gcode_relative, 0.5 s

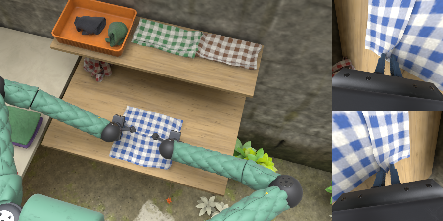R 692 -169 25, 59 0 -81, 81 1 59, 14. L 694 101 26, 58 0 -81, -81 -1 -58, 14. Base. Camera -19 -317 1705, 45 12 -89, 28 -96 1

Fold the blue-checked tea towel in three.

T1 G91 G1 X-30.3 Y-0.3 Z12.4 A0.1 B4.1 C0.0 S24.2
T2 G91 G1 X-30.8 Y-0.5 Z12.2 A0.0 B4.0 C0.0 S23.5
